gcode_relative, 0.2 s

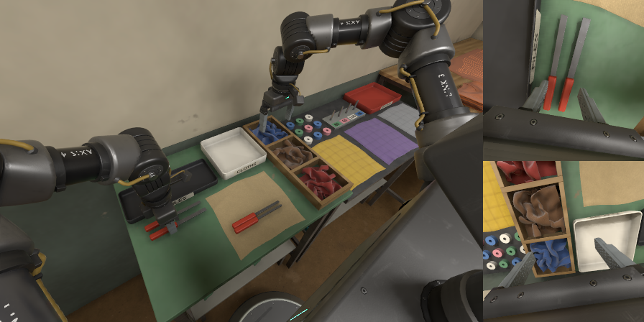R 553 -299 160, 0 0 -100, 0 100 0, 110. L 499 145 34, 0 0 -100, -100 6 0, 56. Base. Camera 155 175 615, 52 -43 -74, -60 -80 5

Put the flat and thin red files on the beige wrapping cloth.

T2 G91 G1 X3.7 Y0.4 Z-0.1 A0.0 B0.0 C0.0 S62.2
